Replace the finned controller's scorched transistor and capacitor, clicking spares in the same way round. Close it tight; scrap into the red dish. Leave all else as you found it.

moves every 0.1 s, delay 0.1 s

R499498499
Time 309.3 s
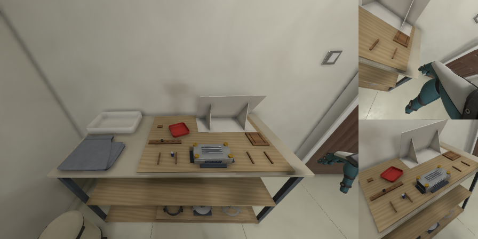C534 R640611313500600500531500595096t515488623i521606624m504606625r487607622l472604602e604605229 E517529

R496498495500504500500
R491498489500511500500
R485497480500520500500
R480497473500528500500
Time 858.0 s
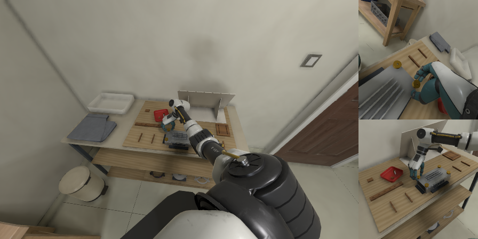C546 R479669391500600501402500481031t515524624i524570626m506570625r490540566l479539559e521606323 E461545

hold
hold
hold
hold
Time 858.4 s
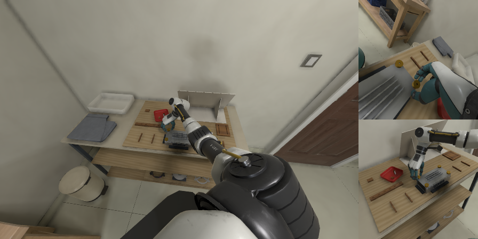C546 R479669391500600500402500480031t515524624i524570626m506570625r490540566l479539559e521606323 E461545

R499498498500501499500t500504500i500494500m500495500
R499498498500502499500
R499498498500503500500t500504500i500494500m500495500
R500498498500504500500t500504500i500495500m500495500
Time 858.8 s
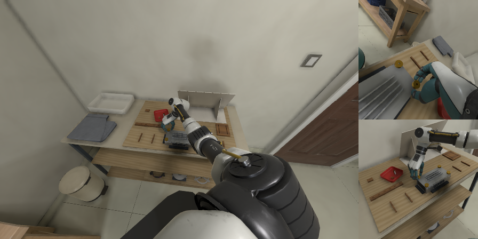C546 R479669391500600500402500481024t515527624i524566626m506566625r490540566l479539559e521606323 E461545

R500498498500507500500m500496500
R500498498500512500500t500499500i499498500m500499500
R501499498500526500500t501512496i498493497m500495497r500500499l500500499
R501499499501540500500t503525491i498487495m499489494r500500497l500500497
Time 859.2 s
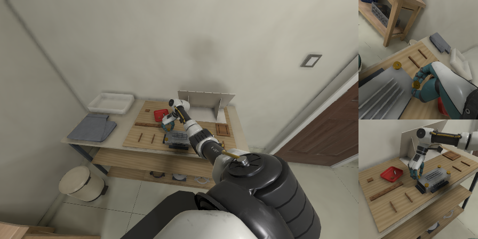C546 R479669390500600500400500491020t515528625i524562626m506563626r490540566l479539559e523609320 E461545

R501498498501548500500t504531488i498484494m499485493
R500497498501550500500t504531487i497484494m499484493r500500497l501500497
R499498498500551500500i496483493m499483492r500500497
R499498499500552500500t504529488i496484494m499483492r500500497l501501498
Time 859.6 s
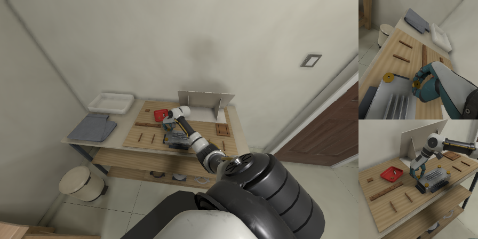C546 R479669390500600500417501556015t515532623i524561625m506563625r490540562l479539556e530623304 E461545

R500498499501552500500t504526489m499484493r500500497l500500498
R500498499501552499500t503524491i498486495m500486494r500500497l500500498
R500498499500554499500t502520493i499488496m500488495l500500498
R500498499500556499500t501519493m500489495r500501498l500501498
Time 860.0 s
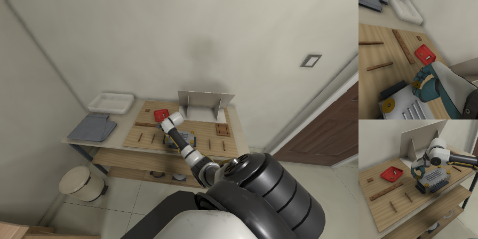C546 R479669391500600500465500594015t516532624i523561625m506563625r490540559l479540554e523627296 E461545

R500498498500558499500t501518494i498489497m499489496
R500498498500559499500t501517495i498490497m499490496l500501499
R499498499500559499500t501516495r499501499l500501499
R500498498500553499500t501516495i498491497
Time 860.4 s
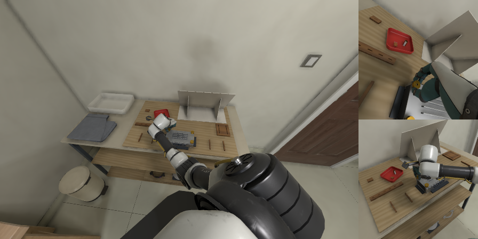C546 R479669391499600500551501586016t515531624i524561626m506563625r490541557l479541552e502620299 E461545

R500498498500546499500t502515495i498492497m499491496r500501499
R500498498500540499500t502513496i498493498m499492497r500502499
R500498498500528500500t501510497i499494498m500493497
R500498498500513500500t501513496i499493498m500492497
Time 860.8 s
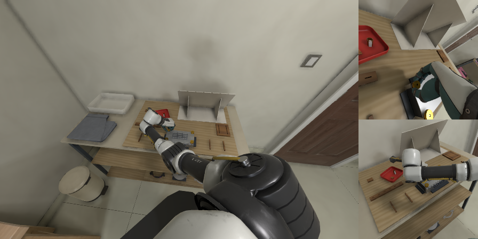C546 R479669391500600500589500546016t515531624i524561626m506563625r490542556l478542551e493610308 E461545

Rt502515495i499491497m500491496
Rt502518494i498490497m499490496
R500498498500500500500t502521493i498489496m499488495
Rt501514496i498492498m500492497
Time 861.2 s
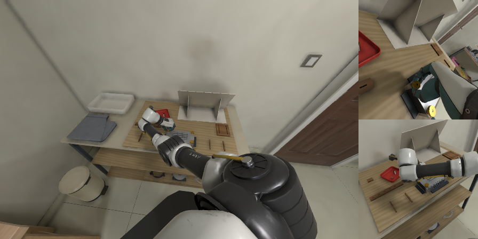C546 R479669391500600500594500535016t515531624i524561626m506562625r490543556l478542551e491606311 E461545

R500498498500497500500t500503499i500498499m500498499
R500497498500491500500t500498500i500502500m500502500
R500498498500478500500t500496500i500504500m500504500
R500498498500466500500t500494500i500508500m500506500r500500501l500500501
R501498498500457500500t500494500i499508499m500505500r500500503l500499503
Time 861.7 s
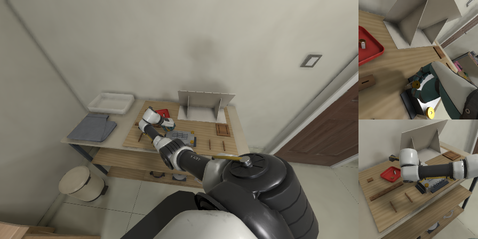C546 R479669391500600500588500548021t515528624i525564626m506565625r490543556l478542551e494610307 E461545

R501498499500451500500t500497500i499505500r500499503
R501498498500448500500i499501500r500498506l501498505
R500498498500447500500i500499500r500499504l500500503
R500498499501447501500r500500504l500500503
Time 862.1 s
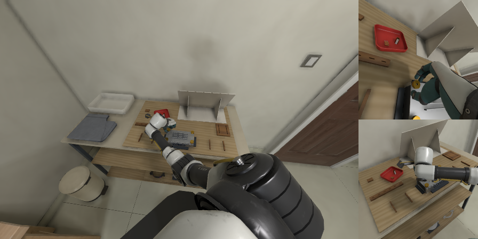C546 R479669391501600499542501591032t515523624i524571625m506570625r490541560l478540554e506623297 E461545

R500498500500446501500r500500502l500500502
R500498500500446501500r500500502
R500498500500446501500r500500502l500500501
R500498499500447501500l500500501
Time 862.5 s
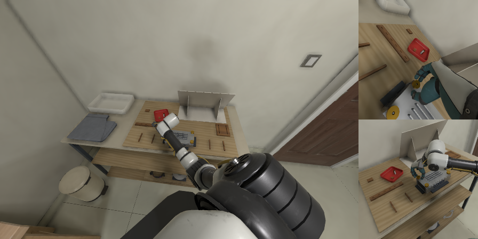C546 R479669391501600500470501595031t515523624i524570625m506570625r490541564l478540558e521627296 E461545

R500498499500449501500r500499501
R500498499499449501500r500499501
R500498500499449501500
R500497500499451501500l501499501
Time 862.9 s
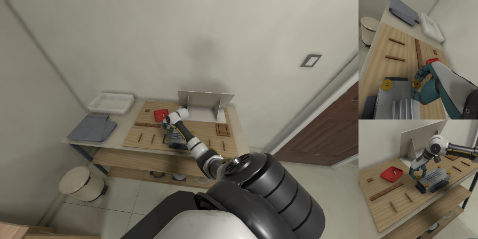C546 R479669390501600500415501552031t515523624i524570625m506570625r490540566l478540559e530621306 E461545

R499497500499456501500
R499497500499461500500
R499497499499470500500
hold
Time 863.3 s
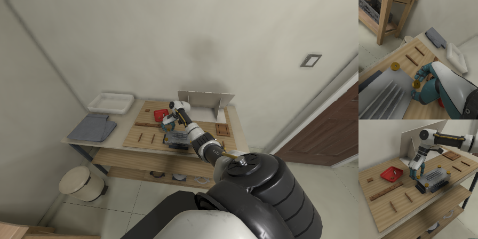C546 R479669391501600500401501487031t515523624i524570625m506570625r490540566l479539560e521606322 E461545

R500497497500495500500
hold
hold
R501498498500502500500t500505500i500496500m500495500
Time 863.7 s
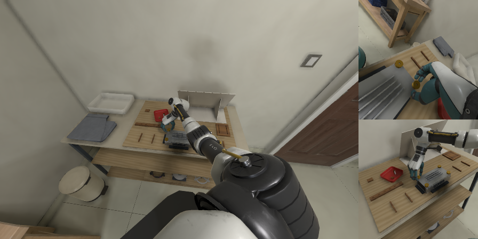C546 R479669391500600500402500479031t515523624i524570625m506570625r490540566l479539560e520605323 E461545

R501498498500503500500t500509500
R501498498500504500500t500506500i500496500m500495500
R500498498500505500500i500496500m500495500
R500497498500507500500t500502500i500496500m501500500
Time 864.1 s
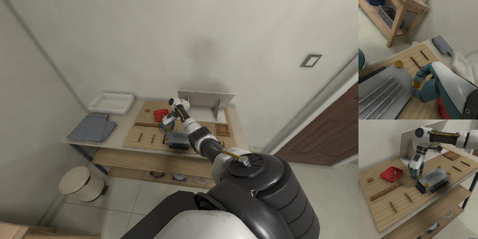C546 R479669391500600500402500482021t515530624i524566625m506566626r490540566l479539560e521606322 E461545

R500498498500512500500t500503499i500498499m500497498
R501499499500526500500t502517495i499493498m500491496r500500497l500501498
R501498498500540500500t503523491i498490496m499487494l501500497
R500498498501548500500t503522492i498489497m499489496r500500497l501500497
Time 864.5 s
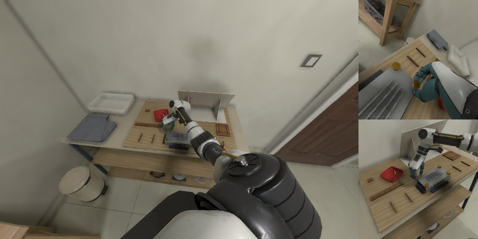C546 R479669390501600499400501501017t515532624i524564625m506563625r490540566l479539559e526612318 E461545

R499498498501550500500t503523491i497487496m499488495r500500497l501500497
R499497498501551500500t504527488i497484495m500486494r500500497
R499498499501551500500t504529487i497484494m500485494r500500497l500500498
R499498499501552500500r500500497l500500498
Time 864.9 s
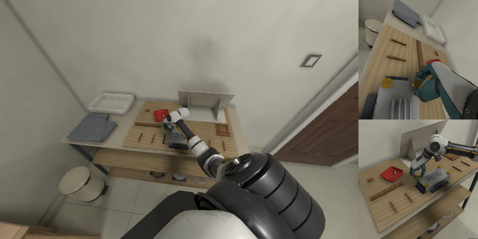C546 R479669390500600499423501563015t515534623i524564625m505563625r490540561l479539555e530623304 E461545

R499498499500553500500l500500498
R499498499500553500500t502527488i498485494m500487494r500501497l500501498
R499498499500556499500t502525489i498486495m500488494
R500498499500558499500t502524490m500489495l500501499
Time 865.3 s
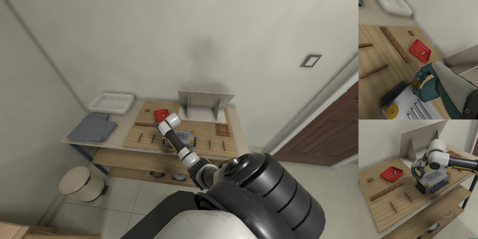C546 R479669390499600499484501599014t516533623i524563625m505562625r491540558l479540553e519627295 E461545

R500498500500560499500t501521492i497489496m501491496r499501499l500501499
R500498500500559499500t501523491i497488496m501490496
R500497500500553499500r499501499l500501499
R500497499500546499500t502524490r500502499
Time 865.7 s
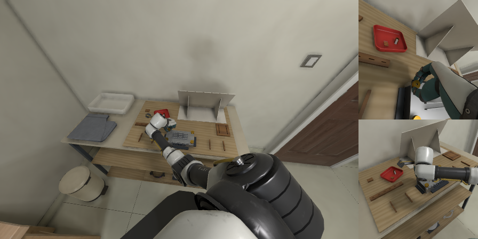C546 R479669391499600500567501574015t515532624i524563625m506562625r490541557l478541551e499617302 E461545

R500498499500540499500
R501498499500528500500
R501497499500513500500
hold
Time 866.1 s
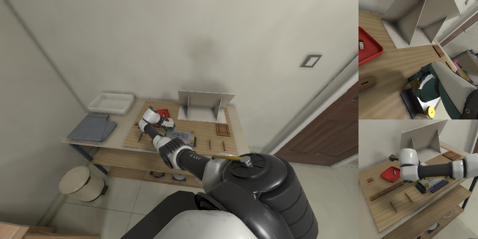C546 R479669391500600500593500537015t515532623i524563625m506562625r490543556l478542551e492607310 E461545

hold
R501497499500498500500t502521492i498490497m499491496
R501497499500493500500t501509498i499496499m500496499
R501498499500480500500t500499500i500501500m500501500
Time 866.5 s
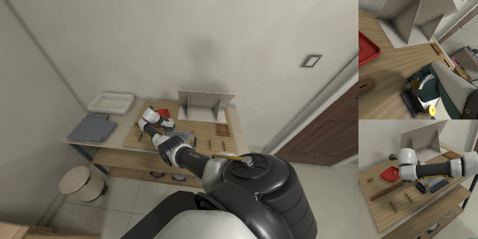C546 R479669390500600500594500535015t515532624i524563625m506562625r490543556l478542551e491606310 E461545

R501498499500468501500t500497500i500503500m501503500
R501498498500458501500t500496500i500505500m500505500
R501498498500452500500t499494500i500506500m500507500r500499504l500499503
R500499498501448500500t499494500i500503500m500505500
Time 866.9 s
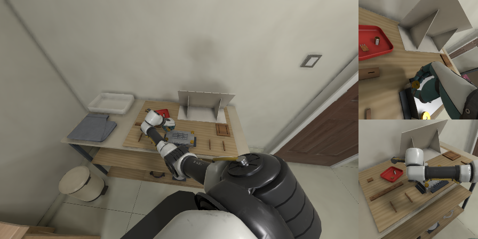C546 R479669391500600499574501567023t516528624i524566625m506565625r490543556l478542551e499617303 E461545

R500499498501446500500t500496500r500498507l501498506
R500498499501446501500t500499500
R500498499500446501500r500501503l500500503
R500498499500447501500r500500502l500500502
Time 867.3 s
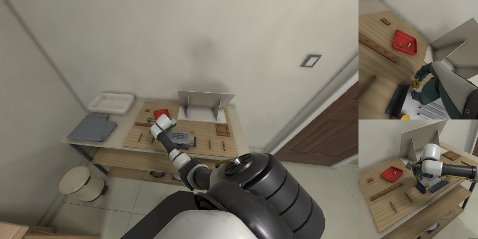C546 R479669391501600500510500599032t515523624i524570625m506570625r490541563l479539557e513626295 E461545

R500498499500446501500r500500502l500500502
R499498499500447501500r500499502
R499498499500447501500
R499498499500448501500
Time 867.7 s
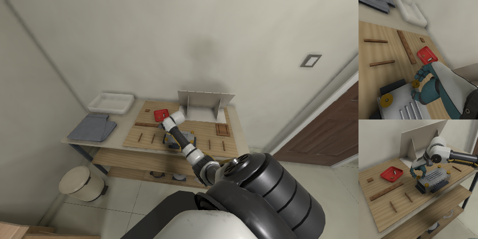C546 R479669391501600500441501581031t515523624i524569625m506570625r490541565l478540559e527625300 E461545

R500498499499449501500
R499498499499451501500
R499497499499455501500
R499497499499460501500
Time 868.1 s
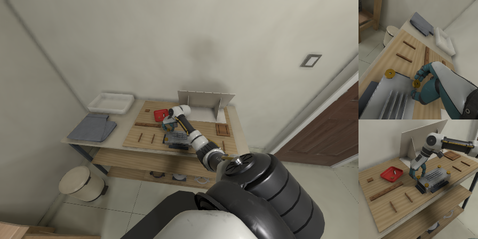C546 R479669391501600501403501524031t515523624i524569625m506570625r490541566l478540559e529617313 E461545

R499497499499468501500
R499497498499482501500
hold
R501498497500499500500
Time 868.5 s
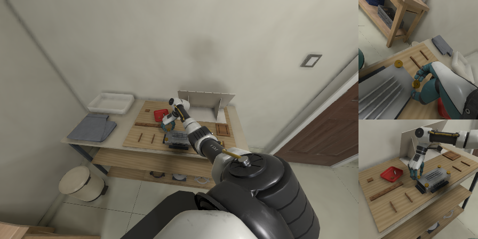C546 R479669391500600500402500480031t515523624i524569625m506570625r490541566l478540559e521605323 E461545

hold
hold
R499498499500501500500t500502500i500498500m500497500
R498498499500502500500t500509500i500496500m500495500
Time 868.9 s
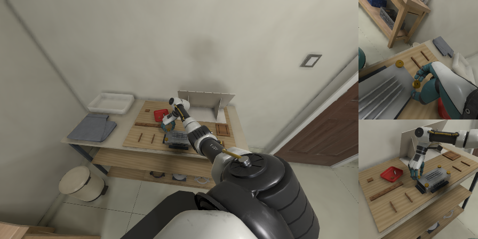C546 R479669391500600500402500480031t515524624i524569625m506570625r490541566l478540559e520605323 E461545

R499498498500504500500
R499498498501505500500t500503500i500496500m500495500
R500498498501507500500t500498500i500496500m500495500
R500498498500512500500i500496500
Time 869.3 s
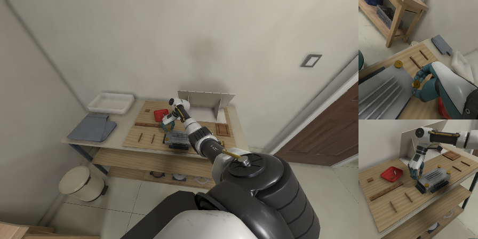C546 R479669391500600500401500484020t515530624i524565625m506565625r490541566l478540559e522607322 E461545

R501499498500526499500t501506499i500499500m500498499
R501499498500539499500t502520494i499493497m499492496r500500498l501500498
R501498497500547500500t504531488i498487495m499486493r500500497
R500498498501551501500t504531486i497485494m499483492l501500497
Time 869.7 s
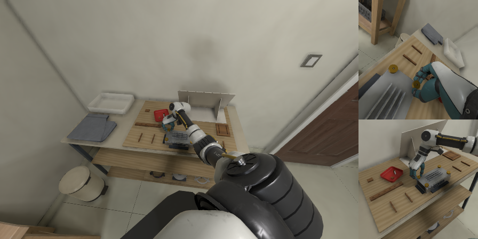C546 R479669391501600500401501516017t515531624i524563625m506563625r490541565l479540559e528615314 E461545

R499497498501552500500t504530487i497484494m500482491r500500497
R498497498501552500500m500483492r500500497l500500498
R498497499501552500500r500500497l500500498
R499497499501552500500t505529488r500500497l500500498
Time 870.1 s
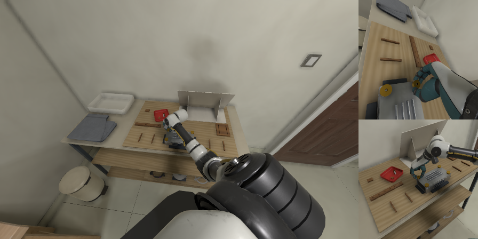C546 R479669390500600499435501576015t514533623i524562625m506563625r490540561l479540556e528625301 E461545

R499497499500554499500t505526489i497487495m499485493l500501498
R499498499500556499500t505524491i497487496m499486494r500501497l500501498
R499498499500558499500t504523491i497488496m499487494l500501498
R499497500500559499500t504522492m500488495l500501498
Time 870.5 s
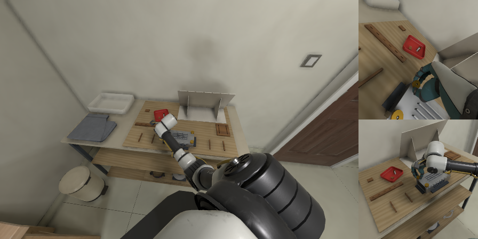C546 R479669390499600499513501599015t515533624i524562625m505562625r490541558l479541553e511625295 E461545

R499498500500559498500t503521492i498488496r499501499
R499497500500553498500i498489496m501489495l500501499
R500497499500545499500r500501499
R500497499500540499500r500501499
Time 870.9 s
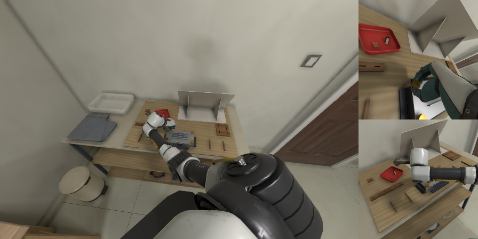C546 R479669391500600500573500569015t514532624i524562625m506562625r490542556l478542551e499617302 E461545

R500497499500528499500t504522492
R500497499500514499500t505523491m499488495
hold
hold
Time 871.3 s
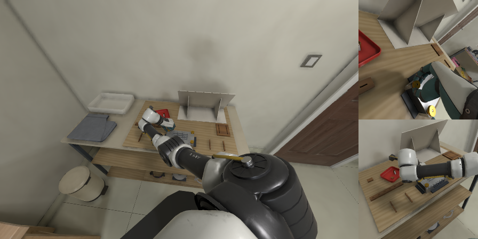C546 R479669391500600500594499535015t514532624i524562625m506562625r490543556l478542551e491606311 E461545

Rt505524491i498488496
hold
hold
R501497499
Rt504523492
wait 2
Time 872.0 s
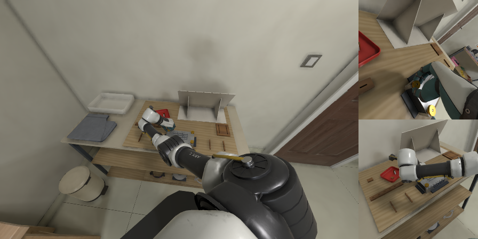C546 R479669391500600500594500535015t514532624i524561625m505562625r490543556l478542551e491606311 E461545

R501497499500498500500t503515495i498493498m500493497
R501497499500493500500t501504499i500499500m500498500
R501497499500481500500t500499500i500502500m500502500
R500497499500468500500t500497500i500504500m500504500
R500498498500458500500t500494500i500507500m500506500r500500501l500500501
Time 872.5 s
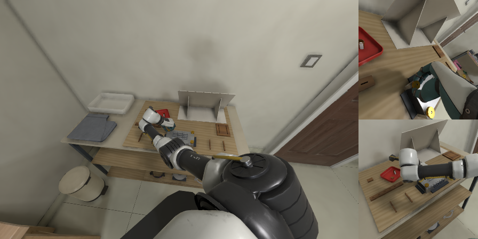C546 R479669391500600500589500545018t515530624i525562625m505563625r490543556l478542551e493610308 E461545

R501499498500452500500t500495500i500505500m501506500r500500503l500498504
R501499498500448500500t500496500i500503500r500497505l500499503
R500498498500447500500t500499500i499501500r500498506l500499504
R500498498500447501500r500499503
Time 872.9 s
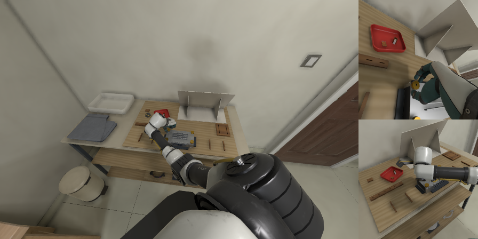C546 R479669391500600499545500589030t515524624i524569625m506569625r490542559l478541554e505622298 E461545

R500499498500447501500r500500502l501498504
R500499499500446501500i500501500r500500502
R499499499500446501500l501499503
R499498499500447501500r500500502
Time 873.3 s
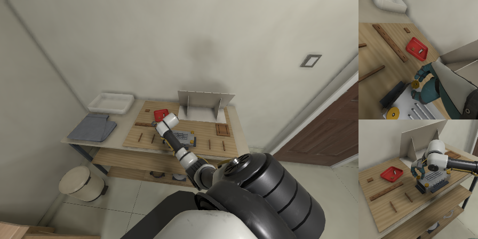C546 R479669391501600500474501597031t515524624i524569625m506570625r490540563l478539558e521627296 E461545

R500498498500448501500r500500502
R500498499499449501500
R499498499499449501500
R499498500499451501500
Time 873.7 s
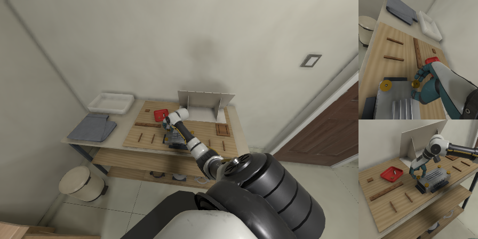C546 R479669391501600501417501555031t515524624i524570625m506570625r490540565l479539559e530622306 E461545

R499498499499455501500
R499498499499460501500
R499497498499467501500
R499497498499482500500
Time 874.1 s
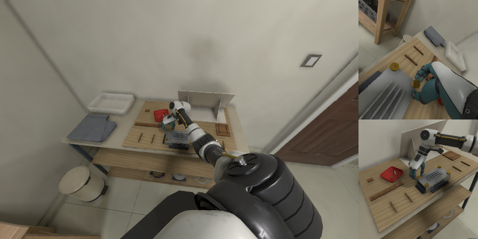C546 R479669391501600501400501496031t515524624i524570625m506570625r490540566l479539559e524610319 E461545

hold
R501498497500499500500
hold
hold
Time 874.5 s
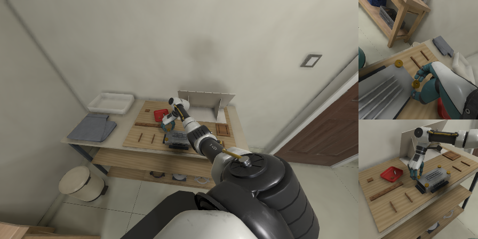C546 R479669391500600500402500480031t515524624i524570625m506570625r490540566l479539559e520605323 E461545

hold
hold
R499498498
R498498498
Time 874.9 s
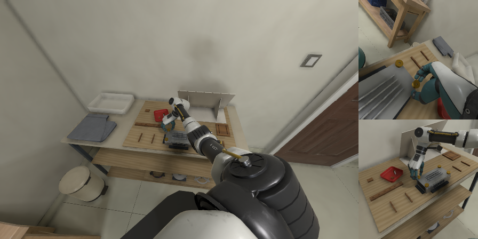C546 R479669391500600500402500479031t515524624i524570625m506570625r490540566l479539559e520605323 E461545

hold
R499498498
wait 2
R501498498500501500500t500505500i500492500m500495500
R501499497500502500500i500491500
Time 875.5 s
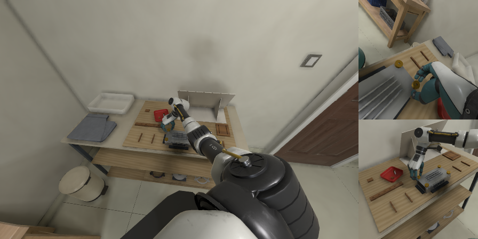C546 R479669391500600500402500479031t515524624i524570625m506570625r490540566l479539559e520605323 E461545

R501499497500504500500i500496500m500495500
R500498498500505500500t500504500i500501500m500495500
R500498499500507500500t500504500
R500498499500512499500t500504500m501500500
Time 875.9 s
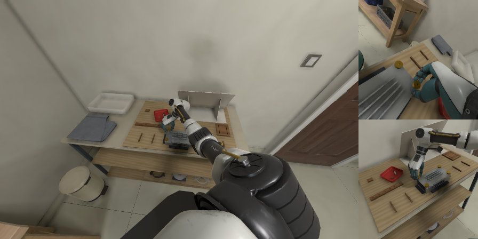C546 R479669390500600500401500484021t515529624i524564625m506564625r490540566l479539559e522607322 E461545

R501499498500525499500t501509497i499495499m500496498r500500499l500500499
R500498497501539500500t502516494i499491497m500492496r500500497l501500497
R500498497501548500500t503521492i498488496m499488495
R499498497501551500500t504523491i498487496m499487494r500500497l501501497
